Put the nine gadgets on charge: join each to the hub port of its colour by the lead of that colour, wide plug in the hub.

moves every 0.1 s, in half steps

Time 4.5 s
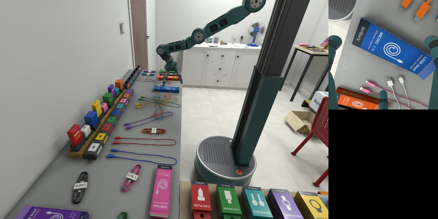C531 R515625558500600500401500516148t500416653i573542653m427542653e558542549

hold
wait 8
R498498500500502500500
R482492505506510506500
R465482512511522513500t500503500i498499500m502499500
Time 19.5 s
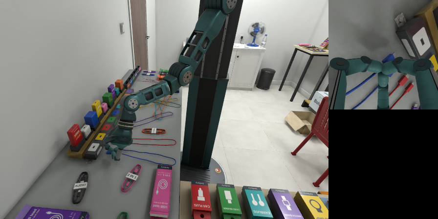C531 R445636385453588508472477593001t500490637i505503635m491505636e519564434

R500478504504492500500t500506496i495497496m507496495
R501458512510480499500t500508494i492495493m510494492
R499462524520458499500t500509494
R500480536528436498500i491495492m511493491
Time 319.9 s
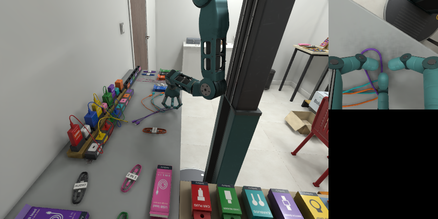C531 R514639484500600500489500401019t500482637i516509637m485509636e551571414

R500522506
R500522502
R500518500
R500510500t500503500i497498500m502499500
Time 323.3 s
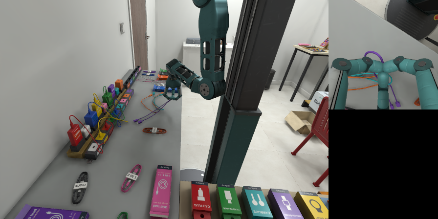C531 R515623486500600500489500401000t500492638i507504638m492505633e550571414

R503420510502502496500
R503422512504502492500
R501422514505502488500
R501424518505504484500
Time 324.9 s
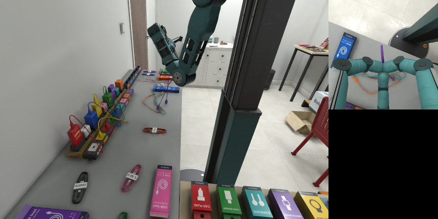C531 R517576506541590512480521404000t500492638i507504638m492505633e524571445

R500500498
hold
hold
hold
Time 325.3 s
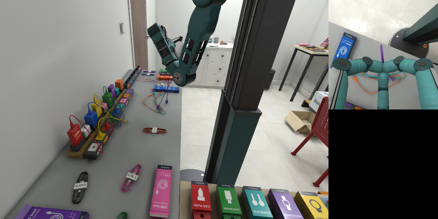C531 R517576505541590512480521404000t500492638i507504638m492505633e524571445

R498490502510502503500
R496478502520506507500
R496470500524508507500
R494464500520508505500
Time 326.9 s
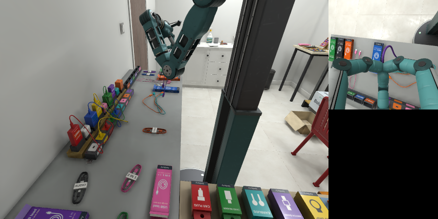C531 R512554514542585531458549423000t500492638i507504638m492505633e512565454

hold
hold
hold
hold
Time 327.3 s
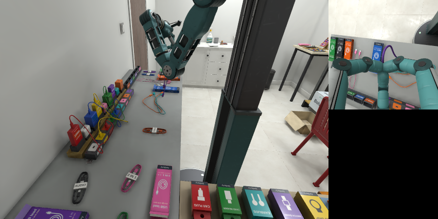C531 R513554514542585532458549423000t500492638i507504638m492505633e512565454

hold
hold
hold
hold
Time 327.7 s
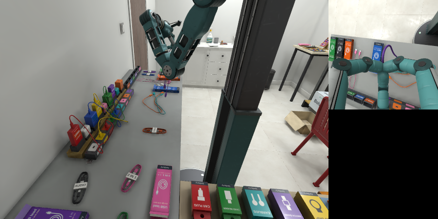C531 R513554514542585532458549423000t500492638i507504638m492505633e512565454

hold
hold
hold
hold
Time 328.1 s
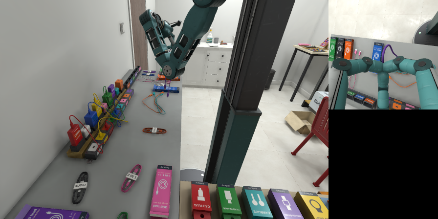C531 R513554514542585532458549423000t500492638i507504638m492505633e512565454

hold
hold
hold
hold
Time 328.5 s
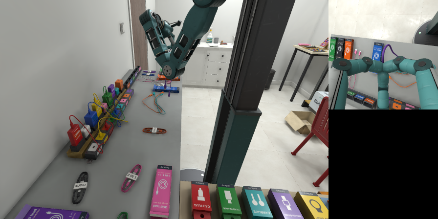C531 R513554514542585532458549423000t500492638i507504638m492505633e512565454

hold
hold
hold
hold
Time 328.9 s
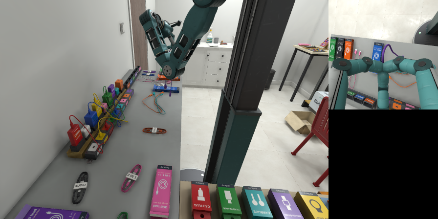C531 R513554514542585532458549423000t500492638i507504638m492505633e512565454

hold
hold
hold
hold
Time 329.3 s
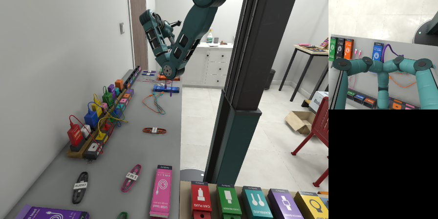C531 R513554514542585532458549423000t500492638i507504638m492505633e512565454

hold
hold
hold
hold
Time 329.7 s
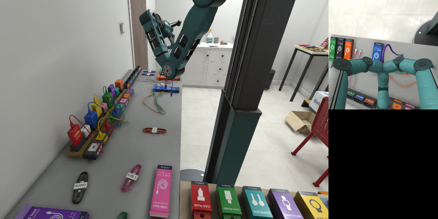C531 R513554514542585532458549423000t500492638i507504638m492505633e512565454

hold
hold
hold
hold
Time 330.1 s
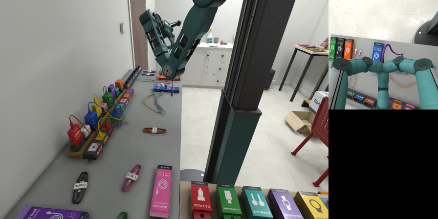C531 R513554514542585532458549423000t500492638i507504638m492505633e512565454

hold
hold
hold
hold
hold
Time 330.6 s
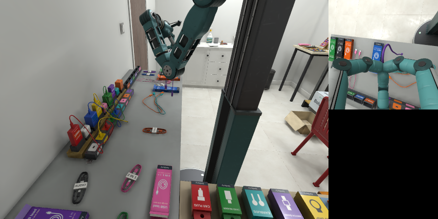C531 R513554514542585532458549423000t500492638i507504638m492505633e512565454

R502502504
R504504508
R509504514
R513506517498500500500
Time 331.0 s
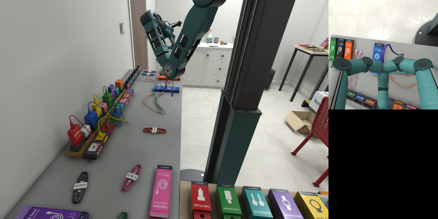C531 R514555516542585531458549423000t500492638i507504638m492505633e513565455

R517508521494500500500
R519510525490502501500
R519510523486504501500
R515508519484504501500
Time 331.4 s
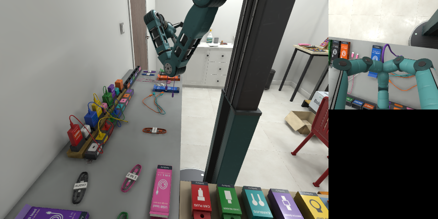C531 R518557520542587523457542420000t500492638i507504638m492505633e514564459

R511504515484502501500
R509504510486502501500
R504512500492496500500
R497524490498490500500
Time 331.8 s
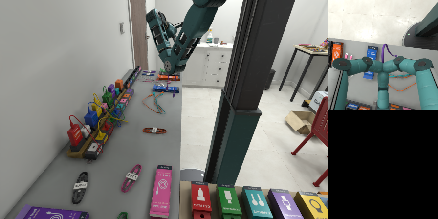C531 R519559522542589517457535417000t500492638i507504638m492505633e514563463

R493532480500486502500
R487538475500484504500
R480548467498486508500
R478556459499490514500
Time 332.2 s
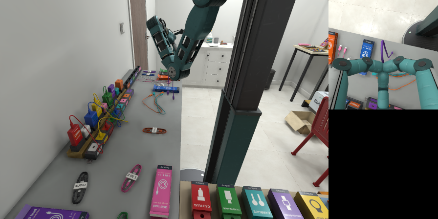C531 R516568516537591520465534413000t500492638i507504638m492505633e518567454

R479558453499496518500
R481558449497500522500
R487558445497504522500
R493556442497506520500
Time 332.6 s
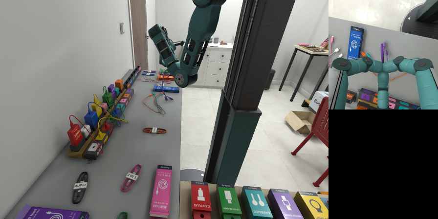C531 R512580505523595519460527413000t500492638i507504638m492505633e526571443

R497556440497506520500
R499556440495506520500
R501558440491506521500
R503556442487508521500
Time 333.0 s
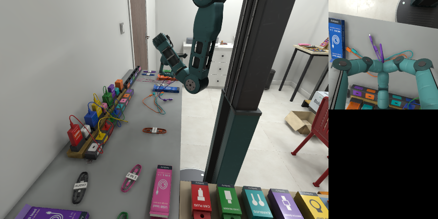C531 R511592493510598514453517414000t500492638i507504638m492505633e537573432

R503556444483508519500
R503558444481506515500
R501558444478500507500
R501558444476496501500
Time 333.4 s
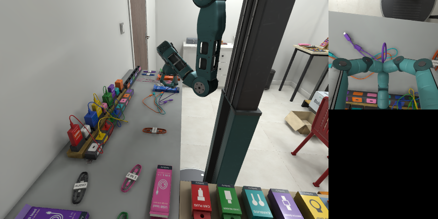C531 R511604481502600501450501414000t500492638i507504638m492505633e545573424

R501558444476490495500
R499558444477484489500
R499558444483482483500
R499558446489482479500
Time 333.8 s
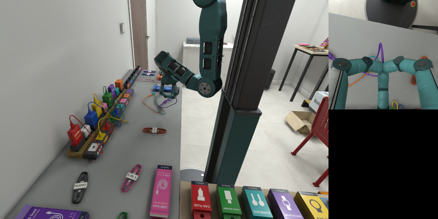C531 R511616469511599487458493409000t500492638i507504638m492505633e549572422

R501558446493488480500
R499558446497496484500
R497558446499504490500
R495560446502508496500
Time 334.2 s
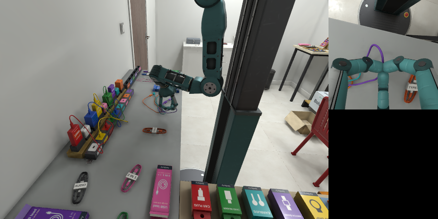C531 R511628457522597486459496409000t500492638i507504638m492505633e552572424

R495560448506510500500
R495558452510508501500
R496544460514504501500
R496530468516500501500
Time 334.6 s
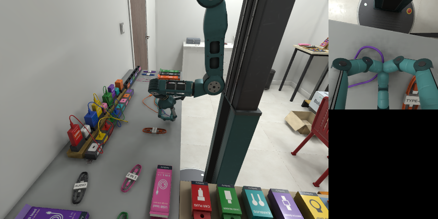C531 R511639448522597493456504410000t500492638i507504638m492505633e555572427

R497522476514500501500
R497522484512500501500
R498514494508500502500t500504495i494496493m500500499
Rt500492499i506503497m492504502
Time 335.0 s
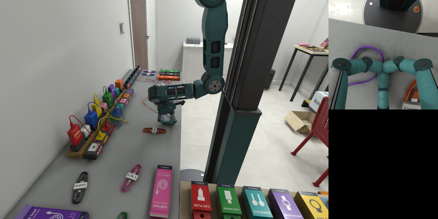C531 R510642446521598501456511411001t500492637i507504637m492505632e554572430

R500498500t500484500i514508499m487507504
Rt500482501i516509500m488507504
Rt500489500i512507501
Ri505503500m496502501
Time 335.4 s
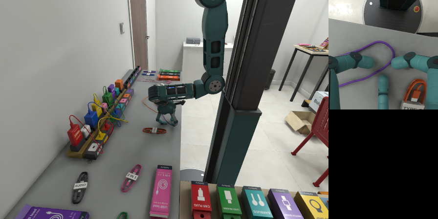C531 R510642446521598501456510411031t500475637i521512636m480512636e555572430

Ri501501500
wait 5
R498500500
R496500500
R496500500
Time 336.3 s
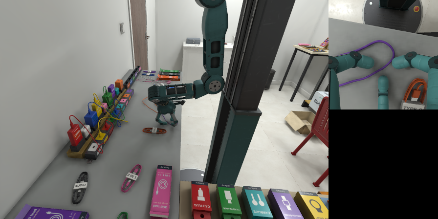C531 R510642446521598501456510411034t500474636i522513636m479512636e554572430

R494500500
R494496500
R494488500
R490480509
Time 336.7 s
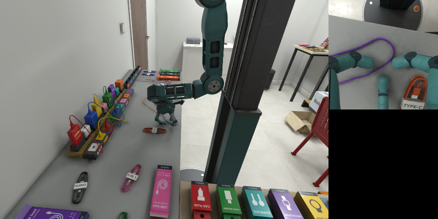C531 R509641446521598501456510411034t500474636i522513636m478512636e553572430

R485472521t500504500i498499500m502499500
R472462542t500506500i496498500m504498500
R463456554
R472468540t500504500i496498500m504498500
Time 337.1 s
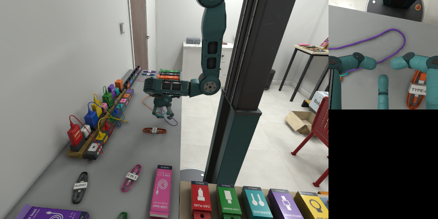C531 R504634453521598501456510411026t500480636i519511636m481511636e549573428

R489488517t500499500i499499500m501499500
Rt500502498i496498497m505497497
Rt500499500i499500500m501500500
Rt500503499i496498498m504498498
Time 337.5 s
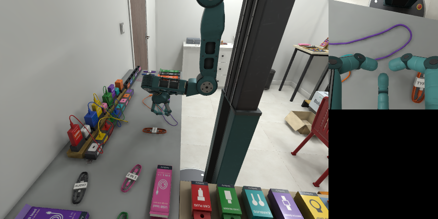C531 R502632456521598501456510411020t500481635i516509635m485509635e547573428

Rt500501501i500500502m499500501
R495492510504498502500t500501499i498499499m502499499
R488474531508498508500t500504498i495497497m506497497
R481454555515496513500t500500501i501500501m499501501
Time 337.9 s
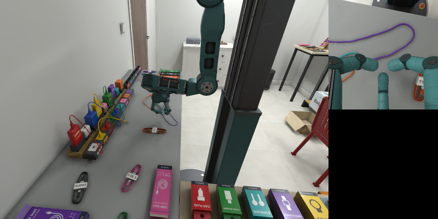C531 R501630458519598504457512411016t500483635i514508634m486508635e548573428

R477438579521492515500
R473430594527488514500
R472432602529486512500
R472440606531482508500
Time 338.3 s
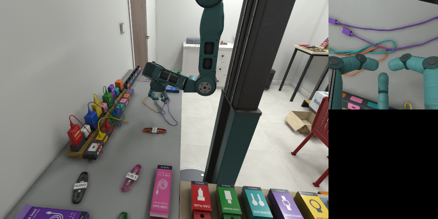C531 R496617477508598521461522410019t500482637i516509636m485509636e546573427

R474450610530478504500
R476460614532474498500
R479472617532470492500
R479488619529468486500
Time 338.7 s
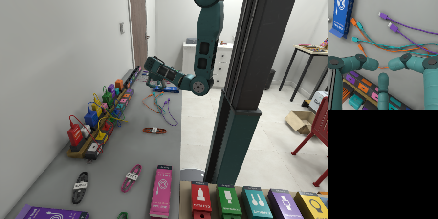C531 R491608501503591541477541412020t500482637i516509636m484509636e542573428

R479502619527466484500
R483520617525464483500
R484540613521464481500
R488566599513466481500
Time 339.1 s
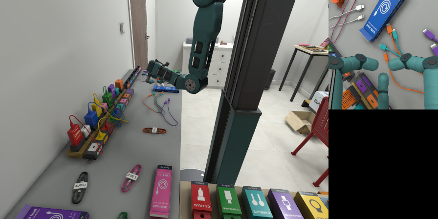C531 R487611525502582557504556418020t500482637i516509636m484509636e535573433

R491594579503470486500
R495602550496476492500
R497590524494486496500
R498562506
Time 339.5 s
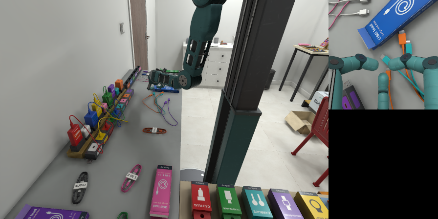C531 R486629537499583556522555419020t500482637i516509636m484509636e530572441

R500530498
hold
hold
R500500500
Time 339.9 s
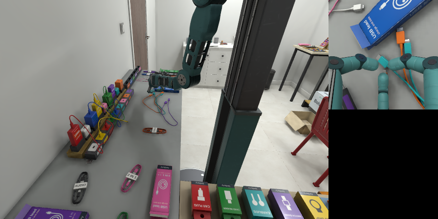C531 R486633537499583556522555419020t500482637i516509636m484509636e529572442

R506506502506500492500
R516514503519500475500
R516520501522498473500
R506524500515498485500
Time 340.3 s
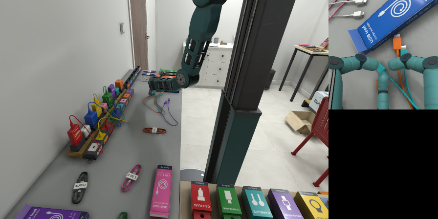C531 R489635538509577564530559425020t500482637i516509636m484509636e528572443

R498520500
R492514502
R486508505
R475502509
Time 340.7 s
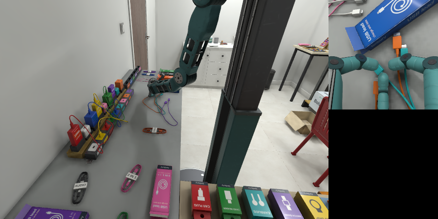C531 R488638538510575566531560426020t500482637i516509636m484509636e525571446

R465500512
R463500512
R472496506496500506500
R490488497489500521500
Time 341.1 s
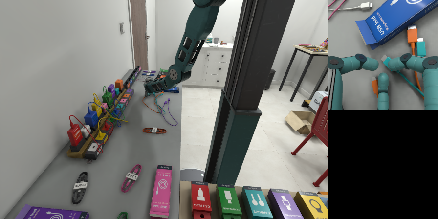C531 R481638540509576565530560426020t500482637i516509636m484509636e519569450

R505484490486502533500
R511488487484502539500
R511492487484502539500
R509492487484500539500
